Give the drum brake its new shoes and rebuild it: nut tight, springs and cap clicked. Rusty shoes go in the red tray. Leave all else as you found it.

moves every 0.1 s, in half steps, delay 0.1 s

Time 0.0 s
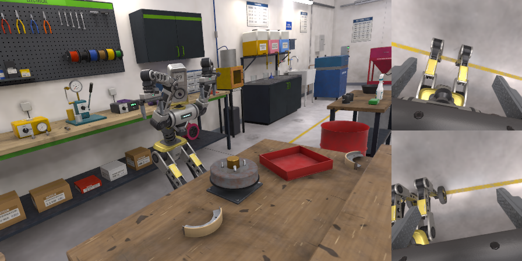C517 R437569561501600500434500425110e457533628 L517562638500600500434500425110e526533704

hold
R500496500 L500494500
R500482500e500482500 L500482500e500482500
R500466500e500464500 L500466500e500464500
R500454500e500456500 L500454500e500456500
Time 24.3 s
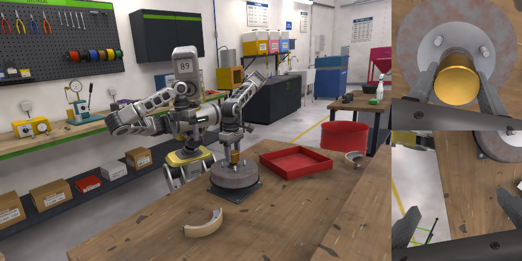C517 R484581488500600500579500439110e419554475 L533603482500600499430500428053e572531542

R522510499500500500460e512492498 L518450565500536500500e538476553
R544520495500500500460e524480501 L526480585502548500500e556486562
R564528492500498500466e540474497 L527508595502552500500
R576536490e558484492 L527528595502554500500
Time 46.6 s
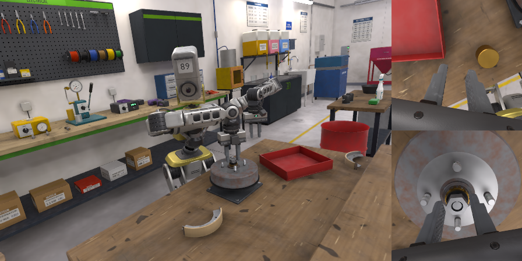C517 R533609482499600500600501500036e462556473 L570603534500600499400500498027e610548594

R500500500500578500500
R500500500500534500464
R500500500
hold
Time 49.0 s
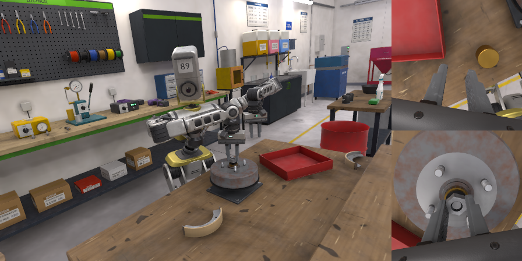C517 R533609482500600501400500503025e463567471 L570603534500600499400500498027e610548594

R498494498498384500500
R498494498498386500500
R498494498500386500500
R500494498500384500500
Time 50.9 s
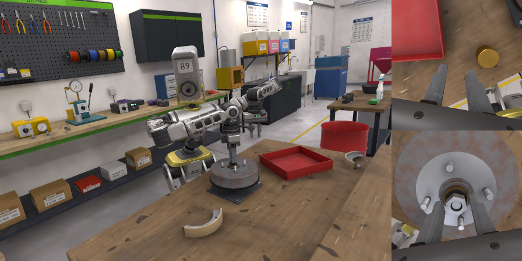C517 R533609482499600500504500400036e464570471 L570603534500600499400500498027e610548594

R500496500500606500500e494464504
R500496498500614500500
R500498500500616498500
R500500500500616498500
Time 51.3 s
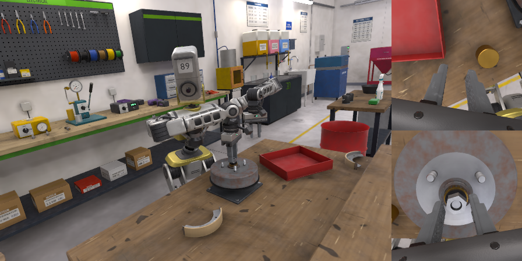C517 R533608482499600500432499426036e463564471 L570603534500600499400500498027e610548594

R500502500500616500500
R500502500500614500500
R500500500500614500500
R500500500500616500500
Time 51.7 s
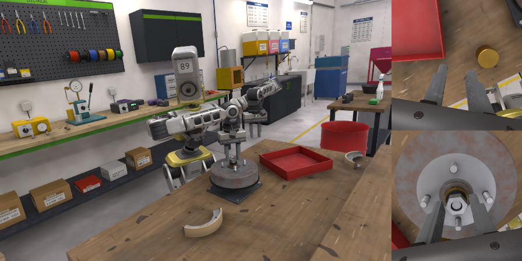C517 R533609482499600500400499504036e462563471 L570603534500600499400500498027e610548594

R500500500500616500500
R500500500500614500500e496480504
R500500500500614498500
R500500500498616500500
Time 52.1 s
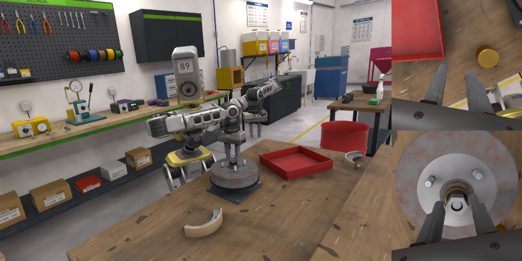C517 R533608482499600500439500579036e462559472 L570603534500600499400500498027e610548594

R500502500500616500500
R500500500500614500500
R500500500500614500500
R500502502500616500500
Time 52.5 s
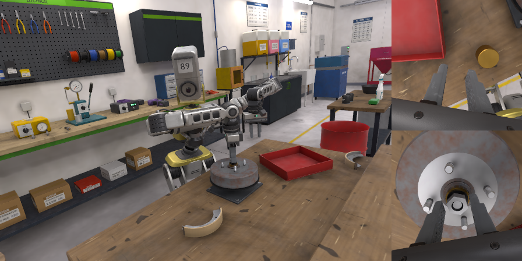C517 R533609482499600500521500598036e462557473 L569603534500600499400500498027e610548594

R500502500498616500500
R500500500498614500500
R500500500500614498500
R500500500500616498500
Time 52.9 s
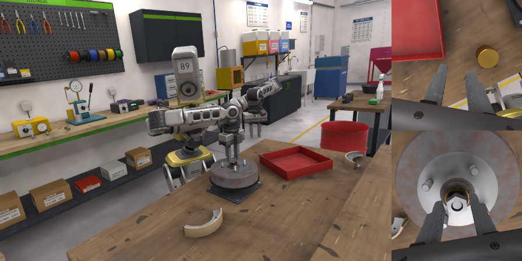C517 R533609482499600500588501547036e462553474 L570603534500600499400500498027e610548594

R500500500500616500500
R500500500500614500500
R500500500500586500500
R500500500500542500464
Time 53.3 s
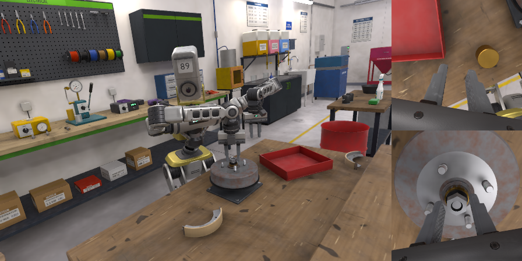C517 R533609482500600500594500465036e462550475 L570603534500600499400500498027e610548594

R500500500500512500500
R500500500500502500500
hold
hold
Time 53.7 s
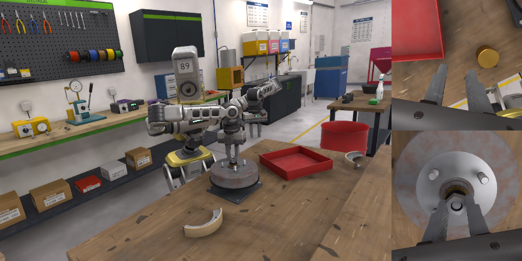C517 R533609482500600500589500455025e462550475 L570603534500600499400500498027e610548594

R500500500500470500500
R500500500500422500500
R500500500500394500500
R500500500500386500500
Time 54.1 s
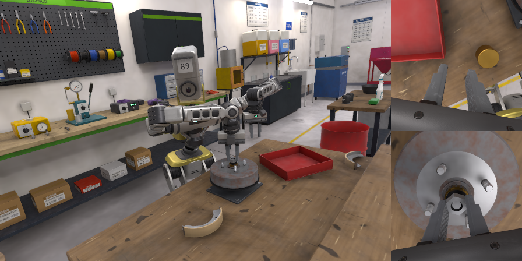C517 R533609482500600500600500502025e462552474 L570603534500600499400500498027e610548594

R498498500500384500500
R498498500500384502500
R498498500500386502500
R498498500500386500500
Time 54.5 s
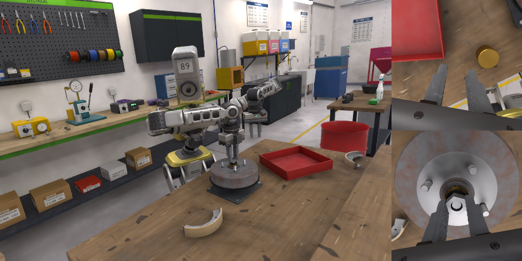C517 R533609482500600500563500578025e462557473 L570603534500600499400500498027e610548594

R498498500500384502500
R498498500500384502500
R498496500500386502500
R498496500500386502500
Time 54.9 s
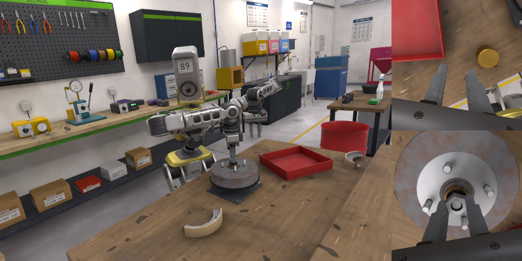C517 R533609482500600500481500598025e462560472 L570603534500600499400500498027e610548594

R498496498500384500500e500506498
R498496498500384500500
R498496498500386500500
R498500498500386502500
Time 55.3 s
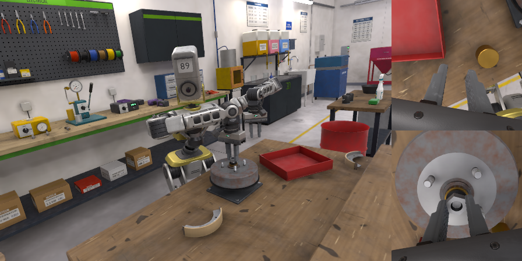C517 R533608482500600501413500549025e462563471 L570603534500600499400500498027e610548594

R500500500498384502500
R498498500498384500500
R498500500500386500500
R500500498500386500500
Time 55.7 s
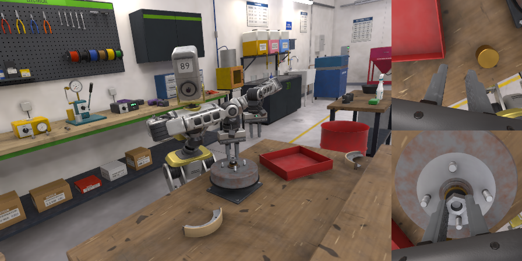C517 R533608482500600500406500465025e463565471 L570603534500600499400500498027e610548594

R500500498500384502500
R500498500500384502500
R500498500500384500500
R500498500500386500500
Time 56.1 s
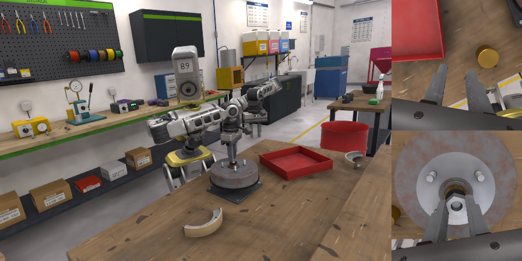C517 R533608482500600500467500406025e463567471 L570603534500600499400500498027e610548594

R500500500500414500500
R500500500500458500500
R500500500500488500500
R500500500500498500500
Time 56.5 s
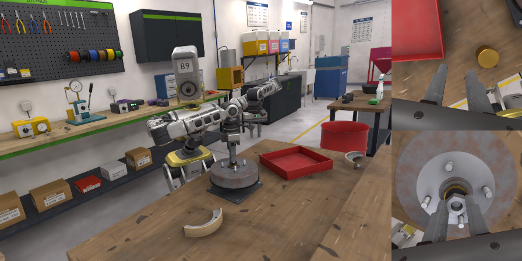C517 R533608482500600500507500400025e464568471 L570603534500600499400500498027e610548594

hold
hold
R498488498 L490502490498500500500
R490476494500504500500 L477502475494500500500
R465482475500520500500 L457504453488500500500
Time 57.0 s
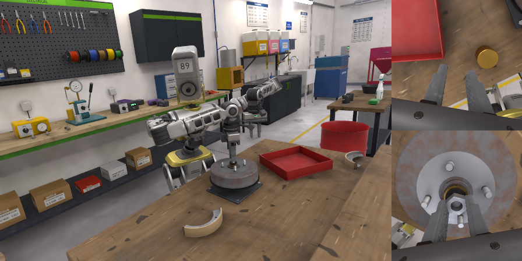C517 R533606481500600500506500400025e463567471 L568603532500600498400500498027e609546592

R441496456500536500500 L440506434484500500500
R426514444500544500500e420504486 L428508422482500499500e466458421
R420528440500548500500 L424506418480500499500e458460417
R418532440500546500500 L424506416478500501500e454468417
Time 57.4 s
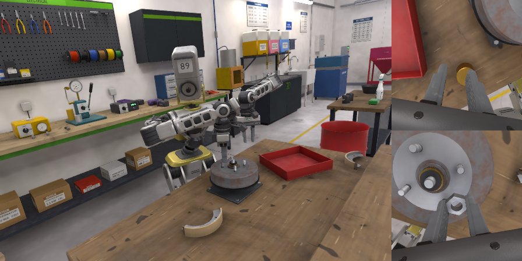C517 R519607471500600500479500402025e447568468 L555605517501599486400501498027e602538574

R418534440500544500500 L424508416478500501500e450474421
R418536440500546502500 L426506420478500501500e446478424
R418536440500550502500 L434504428480500501500e448484434
R420536442500550500500 L452504447486500502500
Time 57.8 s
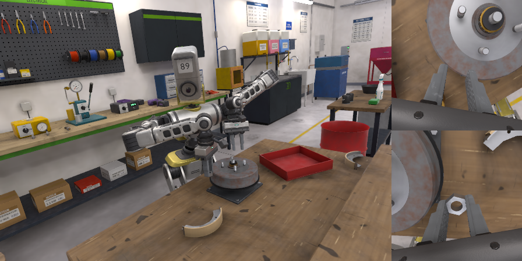C517 R501614458499600500446500416025e429573468 L539606500501596471400500498027e591533558

R420536442498550500500 L471502467490500500500
R420536440498550500500 L486500484
R420536440500548500500
R418536440500546500500
